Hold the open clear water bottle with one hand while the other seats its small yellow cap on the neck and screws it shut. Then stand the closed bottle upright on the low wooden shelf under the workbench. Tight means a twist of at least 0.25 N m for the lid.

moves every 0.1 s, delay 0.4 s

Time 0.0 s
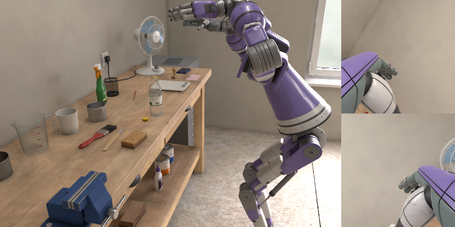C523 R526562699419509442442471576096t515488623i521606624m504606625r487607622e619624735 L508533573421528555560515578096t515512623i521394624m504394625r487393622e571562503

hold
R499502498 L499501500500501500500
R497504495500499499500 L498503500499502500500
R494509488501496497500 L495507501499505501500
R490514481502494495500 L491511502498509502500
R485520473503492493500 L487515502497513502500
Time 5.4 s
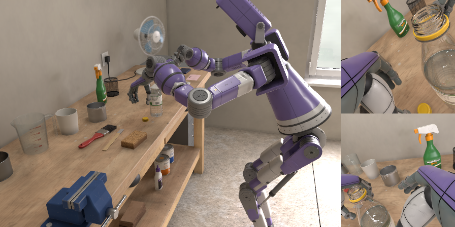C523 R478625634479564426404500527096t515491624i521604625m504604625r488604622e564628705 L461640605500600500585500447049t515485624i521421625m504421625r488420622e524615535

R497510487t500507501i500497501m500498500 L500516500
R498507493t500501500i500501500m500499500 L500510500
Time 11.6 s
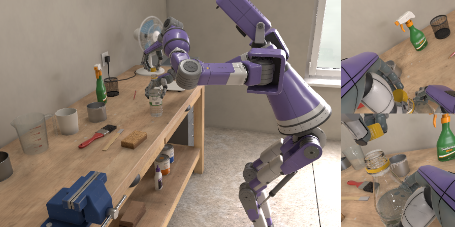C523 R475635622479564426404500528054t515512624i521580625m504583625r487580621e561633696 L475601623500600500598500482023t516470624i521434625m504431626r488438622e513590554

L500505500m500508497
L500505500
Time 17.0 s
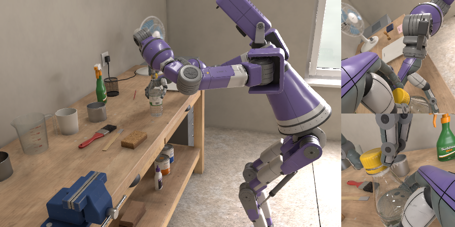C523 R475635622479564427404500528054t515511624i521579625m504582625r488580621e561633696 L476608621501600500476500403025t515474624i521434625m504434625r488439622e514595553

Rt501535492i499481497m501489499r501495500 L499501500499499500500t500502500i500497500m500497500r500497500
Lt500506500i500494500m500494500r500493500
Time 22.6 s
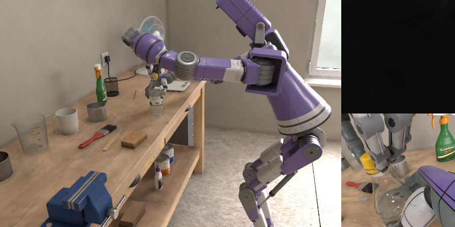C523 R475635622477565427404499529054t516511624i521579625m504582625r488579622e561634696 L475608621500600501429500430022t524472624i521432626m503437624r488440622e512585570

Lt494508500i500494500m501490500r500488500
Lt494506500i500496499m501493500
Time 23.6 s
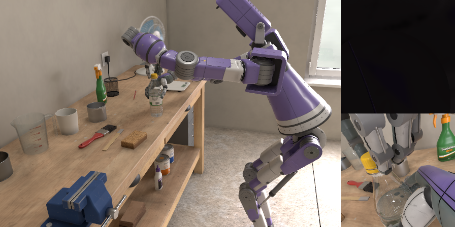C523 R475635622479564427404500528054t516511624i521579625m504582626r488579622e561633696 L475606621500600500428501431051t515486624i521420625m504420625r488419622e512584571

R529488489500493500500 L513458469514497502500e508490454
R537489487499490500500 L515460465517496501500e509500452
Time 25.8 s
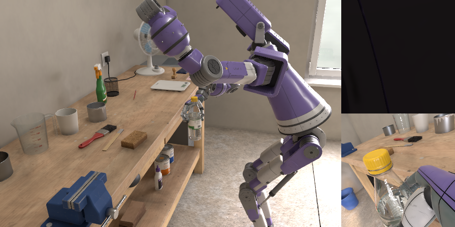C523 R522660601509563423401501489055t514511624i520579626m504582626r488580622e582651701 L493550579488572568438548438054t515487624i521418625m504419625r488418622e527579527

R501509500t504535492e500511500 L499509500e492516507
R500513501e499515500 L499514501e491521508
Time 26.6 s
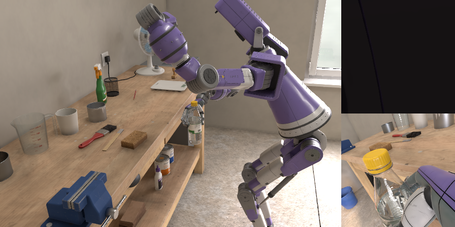C523 R522668602509563423401501489055t515511624i520579626m504582626r488580622e582659701 L492558579488572568438548438054t515487624i521418625m504419625r488418622e523590530

R500520501e499522500 L500520500e495524504
R500520501e499522501 L500521500e495524503
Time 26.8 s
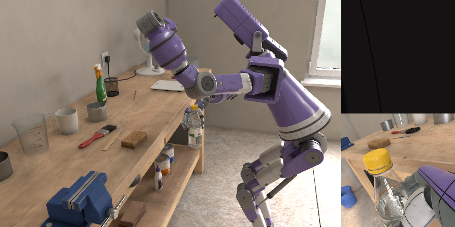C523 R522672601509563423401501489055t515511624i520579626m504582626r488580622e583662701 L492562579488572568438548438054t515487624i521418625m504419625r488418622e523594530

R500522501e499523501 L500523500e495526503
R500520500e498523500 L500521501e494525504
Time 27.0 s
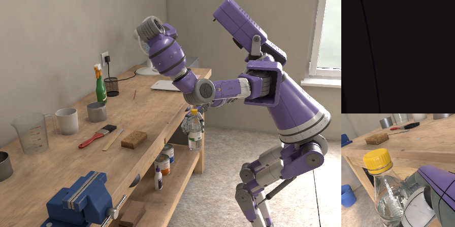C523 R522678601509563423401501489055t515511624i520579626m504582626r488580622e583669701 L492568579488572568438548438054t515487624i521418625m504419625r488418622e521603531

R500521500e498524500 L500522501e494525504
R500522500e498524500 L500523500e494526503
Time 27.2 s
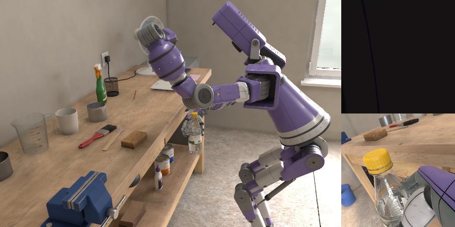C523 R522683602509563423401501489055t515511624i520579626m504582626r488580622e583673701 L492573579488572568438548438054t515487624i521418625m504419625r488418622e520608532

R500522500e498524500 L500523500e494526503
R500522500e498524500 L500523500e494527503
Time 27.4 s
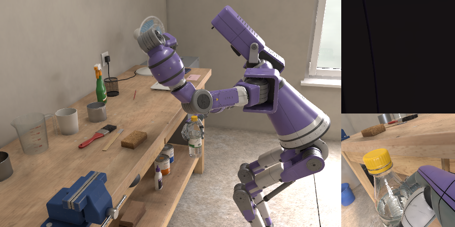C523 R522686602509563423401501489055t515511624i520579626m504582626r488580622e583676701 L492576579488572568438548438054t515487624i521418625m504419625r488418622e519610532

R500521500e498524500 L500522500e494525503
R500520501500500499500e498524500 L500521500e494524503
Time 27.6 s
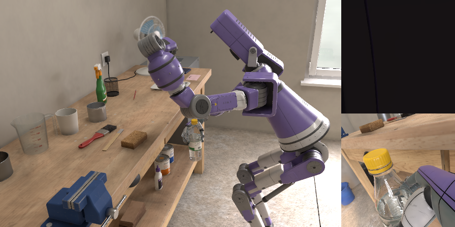C523 R522691602509563423401501489055t515511624i520579626m504582626r488580622e582681701 L492581579488572568438548438054t515487624i521418625m504419625r488418622e518615533

R500521501e498525500 L500523500e494526503
R500520500e497524501 L500521500e494525503
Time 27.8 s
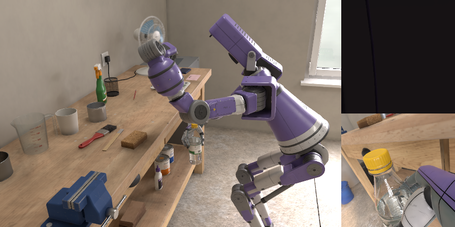C523 R522695601509563423401501489055t515511624i520579626m504582626r488580622e582686701 L492585579488572568438548438054t515487624i521418625m504419625r488418622e517621534

R500521500e497524501 L500522500e494525503
R500520500e497525501 L500521500e493524504
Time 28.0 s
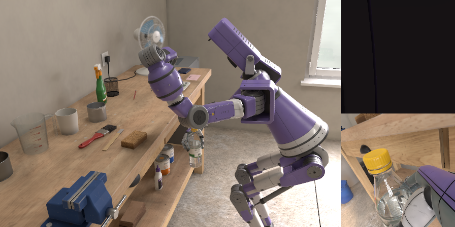C523 R522701602510563423401501489055t515511624i520579626m504582626r488580622e582693701 L492591579488572568438548438054t515487624i521418625m504419625r488418622e515629535

R499520500e497525501 L500520500e493524504
R500520500e496525501 L501520500e493524503
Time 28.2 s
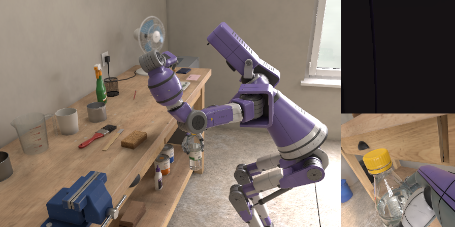C523 R522706602510563423401502489055t515511624i520579626m504582626r488580622e581698701 L492596579488572568438548438054t515487624i521418625m504419625r488418622e514634535

R500521501e496526501 L501522500e493525503
R500520501e496526501 L500521500e493524504
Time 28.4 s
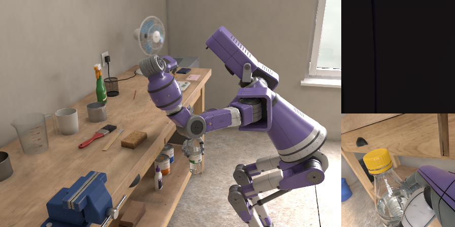C523 R522709602510563423401502489055t515511624i520579626m504582626r488580622e581701701 L492599579488572568438548438054t515487624i521418625m504419625r488418622e514637535

R500520500e496527500 L500521500e492524504
R500520500e495527500 L501521500e492524504
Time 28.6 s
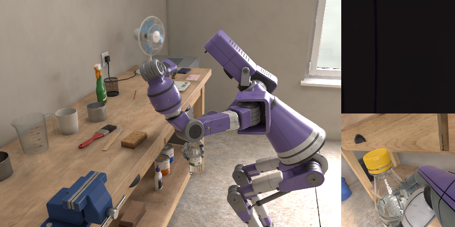C523 R522715601510563423401502489055t515511624i520579626m504582626r488580622e580709701 L492604579488572568438548438054t515487624i521418625m504419625r488418622e512644537

R500520500e495527500 L501521500e492525505
R500519500500500501500e495527501 L501520500e492524505
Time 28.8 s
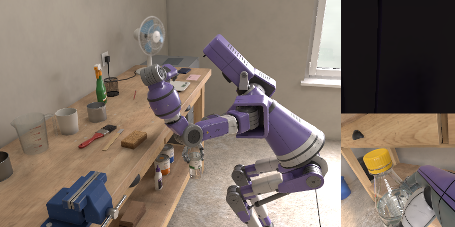C523 R522719602510563423401502489055t515511624i520579626m504582626r488580622e579714702 L492609579488572568438548438054t515487624i521418625m504419625r488418622e510649537

R500516500e494526500 L501517500e492520505
R500514500e492525500 L501515499e492518506
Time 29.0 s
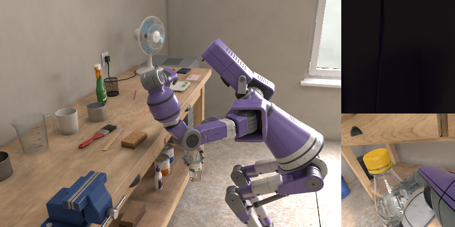C523 R522722602510563423401502489055t515511624i520579626m504582626r488580622e579717702 L492612579488572568438548438054t515487624i521418625m504419625r488418622e509651538

R500508500e493517500 L501510499500500501500e494512505
R501503500e497508500 L502504500
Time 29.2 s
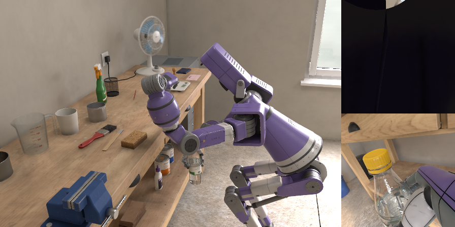C523 R522727602509563423401501489055t515511624i520579626m504582626r488580622e578725702 L492617579488572568438548438054t515487624i521418625m504419625r488418622e507659539

Re500501501
hold
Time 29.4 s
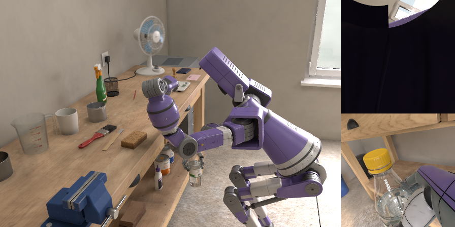C523 R522731602509563423401501489055t515511624i520579626m504582626r488580622e576730702 L493620579488572568438548438054t515487624i521418625m504419625r488418622e505663540

hold
hold
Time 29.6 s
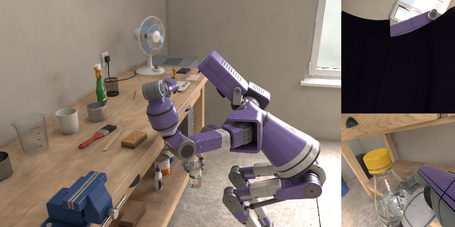C523 R522731601509563423401501489055t515511624i520579626m504582626r488580622e575732702 L493621579487572568438547438054t515487624i521418625m504419625r488418622e504664541

hold
R497503501500501500500
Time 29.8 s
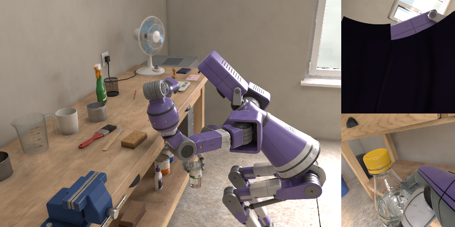C523 R522731601509563423401501489055t515511624i520579626m504582626r488580622e575732701 L493621579487572568438547438054t515487624i521418625m504419625r488418622e504664541

R493507503
R488514505500502500500
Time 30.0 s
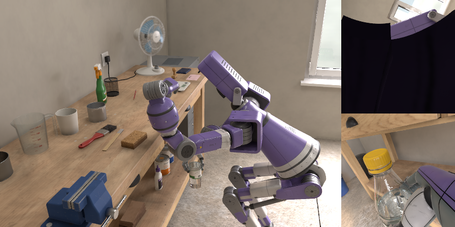C523 R522731601509563423401501489055t515511624i520579626m504582626r488580622e575732702 L493621579487572568438548438054t515487624i521418625m504419625r488418622e504664541

R483521507501504500500
R476529509501505501500
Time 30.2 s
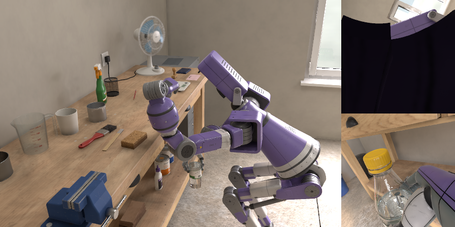C523 R522732602509563423401501489055t515511624i520579626m504582626r488580622e575732702 L493621579487572568438548438054t515487624i521418625m504419625r488418622e504664541

R471535511501506501500
R468539513501507500500
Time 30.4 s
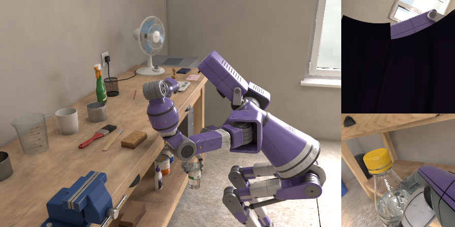C523 R520734602509563423401501490055t515511624i520579626m504582626r488580622e576732702 L493621579487572568438548438054t515487624i521418625m504419625r488418622e504664541

R468539513501507500500
R467540513501507501500
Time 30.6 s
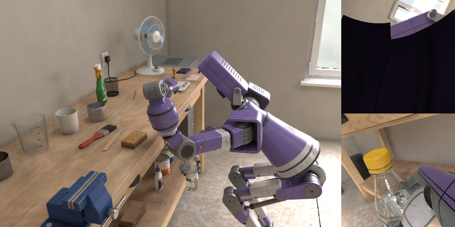C523 R515740604505564423400500493055t515511624i520579626m504582626r488580622e577733702 L493621579487572568438548438054t515487624i521418625m504419625r488418622e504664541

R467540513501507501500
R467540513501508500500
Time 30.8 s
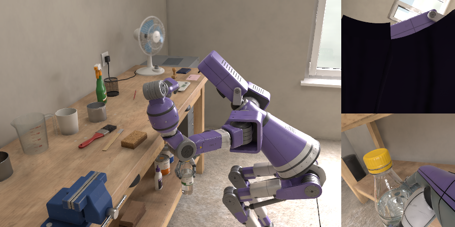C523 R508748607502564423400500498055t515511624i520579626m504582626r488580622e578733702 L493621579487572568438548438054t515487624i521418625m504419625r488418622e504664541

R467539513501508500500
R468536512501507501500
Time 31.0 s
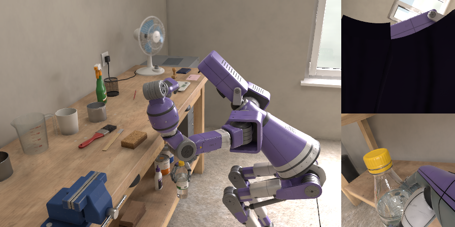C523 R501756609498565424400500502055t515511624i520579626m504582626r488580622e578734700 L493621579487572568438547438054t515487624i521418625m504419625r488418622e504664541

R467534512501507501500
R468530512501506501500
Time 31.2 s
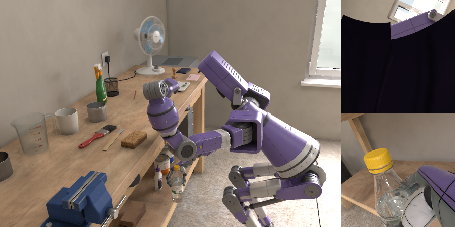C523 R494765612494565424400500508055t515511624i520579626m504582626r488580622e577735698 L493621579487572568438547438054t515487624i521418625m504419625r488418622e504664541

R469527512501506501500
R470522511501505501500
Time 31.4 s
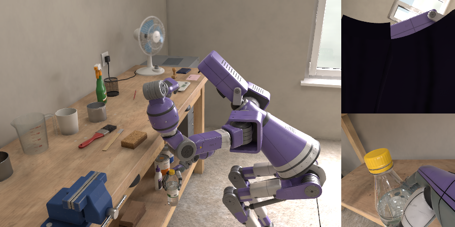C523 R490771614491565425401500511055t515511624i520579626m504582626r488580622e576735696 L493621579487572568438547438054t515487624i521418625m504419625r488418622e504664541

R472519510501505500500
R475514509500504500500
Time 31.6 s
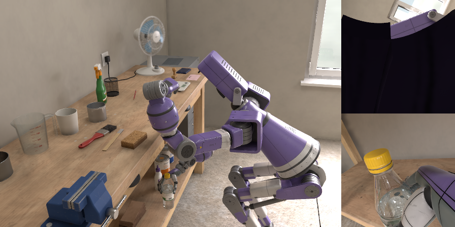C523 R481780617487566426401499517055t515511624i520579626m504582626r488580622e571735692 L493621579487572568438547438054t515487624i521418625m504419625r488418622e504664541

R481512507500504500500
R486508505
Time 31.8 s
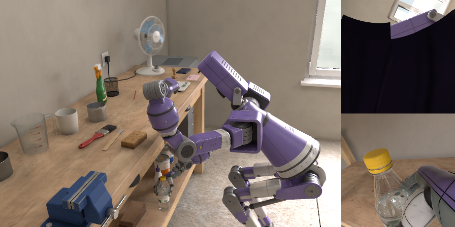C523 R477784619485566426402499519055t515511624i520579626m504582626r488580622e569734690 L493621579487572568438547438054t515487624i521418625m504419625r488418622e504664541

R492505503501502500500
R495500502
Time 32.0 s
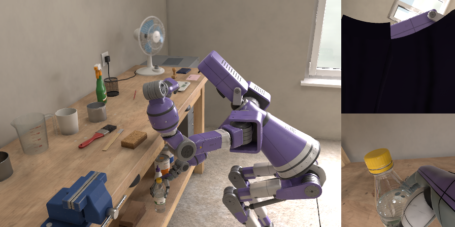C523 R470788622482566427403499523055t515511624i520579626m504582626r488580622e563731686 L493621579487572568438547438054t515487624i521418625m504419625r488418622e504664541

R499500501
hold
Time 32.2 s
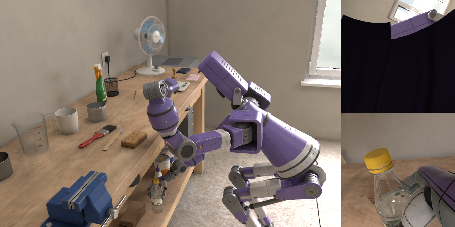C523 R467791623481566427403499525055t515511624i520579626m504582626r488580622e560730684 L493621579487572568438547438054t515487624i521418625m504419625r488418622e504664541

hold
hold
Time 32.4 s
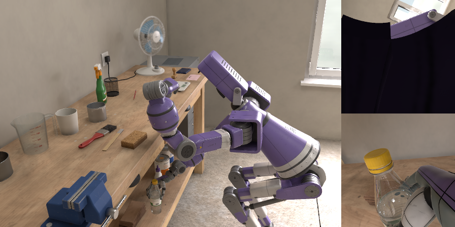C523 R466791623480566428403498525055t515511624i520579626m504582626r488580622e559730683 L493621579487572568438548438054t515487624i521418625m504419625r488418622e504664541

R500501500
R500504500
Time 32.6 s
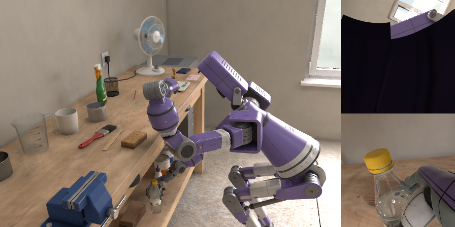C523 R466791624480566428403498526055t515511624i520579626m504582626r488580622e559730683 L493621579487572568438548438054t515487624i521418625m504419625r488418622e504664541

R500505500
R500505500
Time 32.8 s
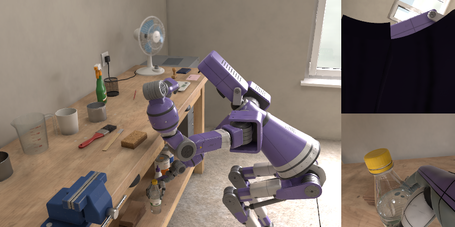C523 R466791624480566428403498526055t515511624i520579626m504582626r488580622e559730683 L493621579487572568438548438054t515487624i521418625m504419625r488418622e504664541

R500505500
R500505500
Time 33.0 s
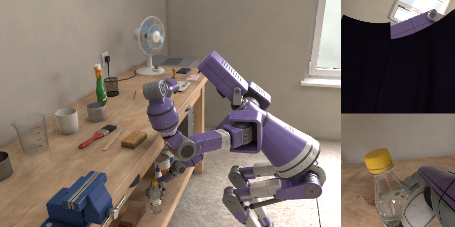C523 R466792624480566428403498526055t515511624i520579626m504582626r488580622e559730682 L493621579487572568438548438054t515487624i521418625m504419625r488418622e504664541

R500505501t502535492i500481497m500489497r500495499
R500506501
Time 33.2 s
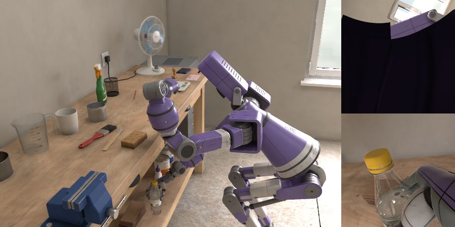C523 R466793624480566428403498526055t515511624i520579626m504582626r488580622e558729682 L493621579487572568438548438054t515487624i521418625m504419625r488418622e504664541

R501499500
R501498501
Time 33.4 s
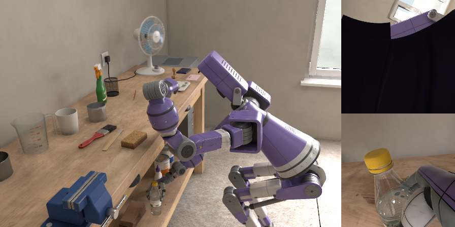C523 R466794623480566428403498526054t516511624i520579626m504582626r488580622e558729681 L493621579487572568438548438054t515487624i521418625m504419625r488418622e504664541

Rt499535492
hold
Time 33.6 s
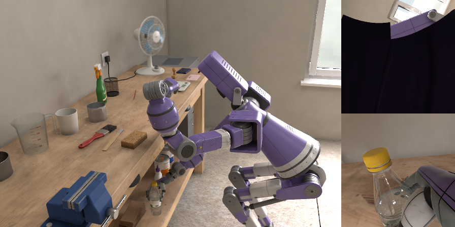C523 R465794623479566428403498525054t517511624i521579626m504582625r488579621e557728681 L493621579487572568438547438054t515487624i521418625m504419625r488418622e504664541

R500499500
hold
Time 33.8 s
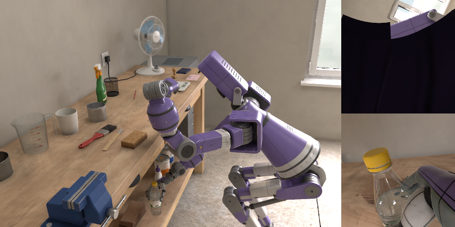C523 R466794623480566428403498526054t516511624i521579626m504582625r488579621e557729681 L493621579487572568438548438054t515487624i521418625m504419625r488418622e504664541

R500500500t500520497i500490499m501494499r500497500
Rt500502500i500499500m500499500r500499500
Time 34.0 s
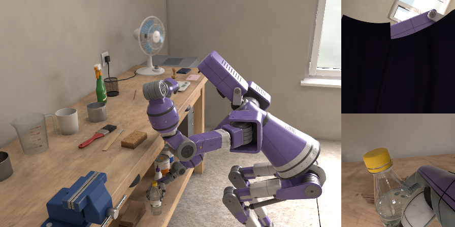C523 R466794623480566428403498526054t516511624i521579626m504582625r487579621e558729681 L493621579487572568438548438054t515487624i521418625m504419625r488418622e504664541

Rt500499500i500501500m500501500r500501500
Rt500499500i500501500m500501500r500502500
